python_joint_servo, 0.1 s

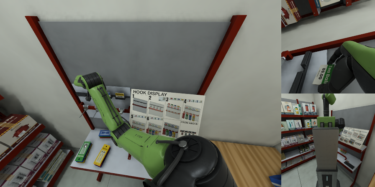R joints 48 -1 98 -80 -45, 709 -168 588, 56 -40 -72, 77 58 27, 36, tips 16 12 124, 15 81 126, 6 45 64, -10 42 57. Torso joints 936. Base. Head -44 38. Camera 112 -60 924, 56 -55 -62, -70 -71 0
arm.servo_j([0.830, -0.026, 1.717, -1.402, -0.790])
arm.gripper.move(0.036)
arm.move_thumb(0.016, 0.012, 0.124)
arm.move_index(0.015, 0.081, 0.126)
arm.move_middle(0.006, 0.045, 0.064)
arm.move_ring(-0.010, 0.042, 0.057)
torso.move(0.936)
base.move(0.000, 0.000, 0.000)
head.move(-0.775, 0.664)

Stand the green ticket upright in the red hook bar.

arm.servo_j([0.902, -0.021, 1.592, -1.542, -0.861])
arm.gripper.move(0.020)
arm.move_thumb(0.015, 0.020, 0.124)
arm.move_index(0.015, 0.073, 0.125)
arm.move_ring(-0.010, 0.041, 0.058)
head.move(-0.774, 0.665)
